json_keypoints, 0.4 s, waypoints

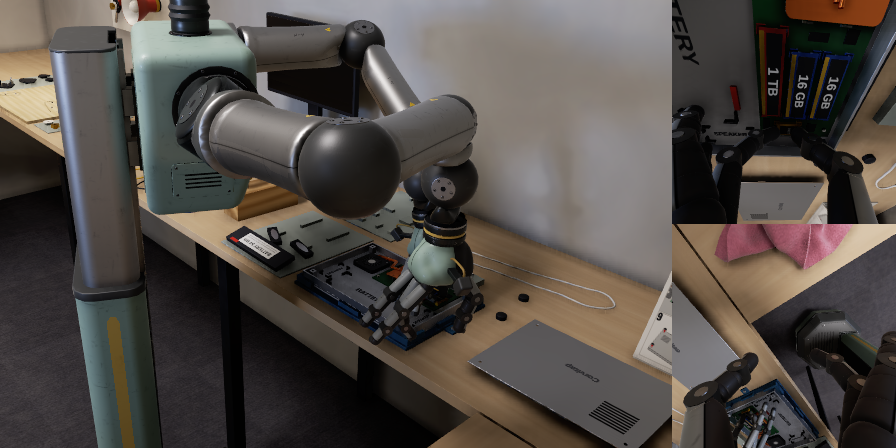R 353 -381 960, 0 -1 -100, -100 0 0, 59, tips 0 -39 145, 23 102 129, 0 38 146, -23 103 129. L 503 -72 821, 14 -18 -97, 90 44 4, 12, tips 0 17 144, 23 -91 138, 0 -12 146, -23 -90 138. Base. Camera -44 -1178 1532, 26 87 -42, 96 -28 2
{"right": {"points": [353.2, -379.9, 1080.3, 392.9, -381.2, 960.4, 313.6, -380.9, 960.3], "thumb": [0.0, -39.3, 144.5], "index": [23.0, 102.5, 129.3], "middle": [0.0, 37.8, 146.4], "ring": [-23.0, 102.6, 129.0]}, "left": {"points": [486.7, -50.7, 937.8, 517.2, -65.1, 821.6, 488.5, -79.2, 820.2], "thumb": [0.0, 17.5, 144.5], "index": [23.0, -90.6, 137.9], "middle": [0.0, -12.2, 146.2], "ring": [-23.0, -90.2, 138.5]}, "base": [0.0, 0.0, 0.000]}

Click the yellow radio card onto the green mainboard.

{"right": {"points": [354.0, -379.9, 1080.0, 394.2, -381.4, 960.0, 313.6, -381.0, 960.1], "thumb": [0.0, -39.6, 144.5], "index": [23.0, 102.3, 129.5], "middle": [0.0, 38.1, 146.4], "ring": [-23.0, 102.3, 129.5]}, "left": {"points": [486.4, -50.1, 922.9, 511.1, -66.8, 806.2, 493.1, -75.6, 805.4], "thumb": [0.0, 15.0, 143.8], "index": [23.0, -89.6, 138.9], "middle": [0.0, -7.5, 144.8], "ring": [-23.0, -89.7, 138.4]}}
